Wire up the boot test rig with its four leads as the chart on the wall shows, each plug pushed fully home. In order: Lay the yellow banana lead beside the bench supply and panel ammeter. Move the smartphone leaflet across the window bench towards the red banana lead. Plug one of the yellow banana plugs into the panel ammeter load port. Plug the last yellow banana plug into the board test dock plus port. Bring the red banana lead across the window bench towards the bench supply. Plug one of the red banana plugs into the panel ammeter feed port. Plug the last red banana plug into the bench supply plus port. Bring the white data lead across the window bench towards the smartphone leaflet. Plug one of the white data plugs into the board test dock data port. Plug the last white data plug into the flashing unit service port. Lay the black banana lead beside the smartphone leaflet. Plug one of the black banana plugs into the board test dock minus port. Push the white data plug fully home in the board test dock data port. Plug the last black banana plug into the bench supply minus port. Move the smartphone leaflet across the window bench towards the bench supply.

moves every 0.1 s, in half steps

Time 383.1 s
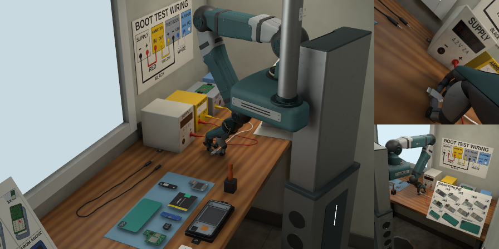C527 R521733651500600502427498568006t518531606i518560607m506543574e515602662

Rt500501499i500499499m500500499
R500504500499504502500i500499499m500500497
R502502501493518510500t500503499i500498499
R503502499484532517500t500502500m500500497
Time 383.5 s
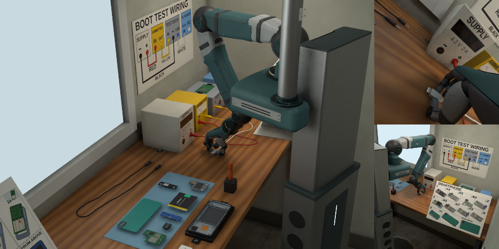C527 R520733651497600500430498572005t518532605i518560607m506544572e515603662

R503502499482540522500i500497500m500500497
R502502501482542526500m500500497
R502504501482544529500m500500497
R503504499484542530500
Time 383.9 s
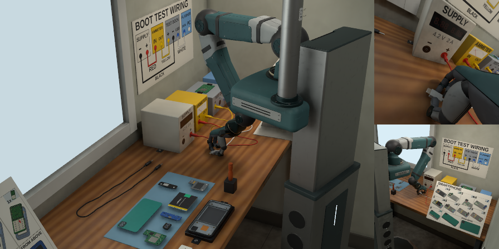C527 R520733651478597491454498589004t517533606i518560608m506544568e517607664

R503504499487540534500
R503504499489538535500
R503506499491536538500
R503506499492534541500
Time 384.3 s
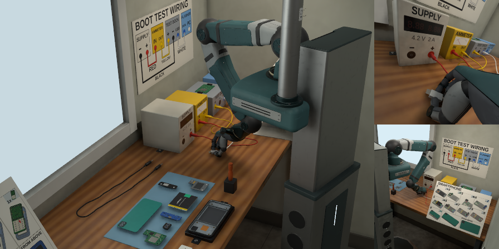C527 R519733651457590491476498597004t517533606i518560608m506544567e518616664

R503506499493532544500
R502506501495528543500
R502506501498518529500
hold
